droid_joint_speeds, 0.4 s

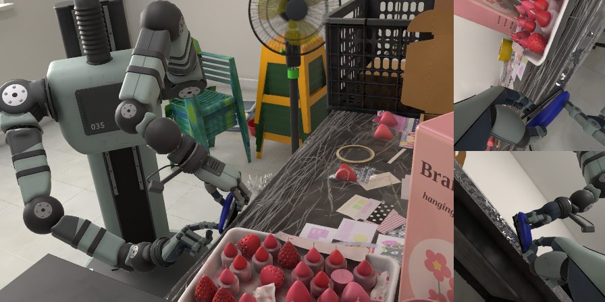R joints 46 2 79 61 -63 -9 -122, 532 157 704, 70 70 -13, 9 10 99, 0, tips 27 66 79, 24 93 102, 4 34 54, -8 32 49. L joints 137 -10 26 94 67 -29 26, 505 210 791, -24 27 -93, -64 -76 -5, 25, tips 13 -21 105, 20 -58 105, 5 -59 105, -9 -36 47. Torso joints 499. Camera 1312 38 1336, -87 19 -46, 25 96 -9

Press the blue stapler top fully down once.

[0.00, -0.10, 0.03, -0.16, 0.03, -0.04, 0.05, 1.00, 0.000, 0.000, 0.000, -0.001, -0.002, -0.001, 0.000, 0.000, 0.000, 0.000, 0.000, 0.000, 0.00, 0.00, 0.00, 0.00, 0.00, 0.00, 0.00, 0.88, -0.003, 0.002, 0.000, -0.001, 0.003, 0.001, 0.000, 0.000, 0.000, 0.000, 0.000, 0.000, 0.000]
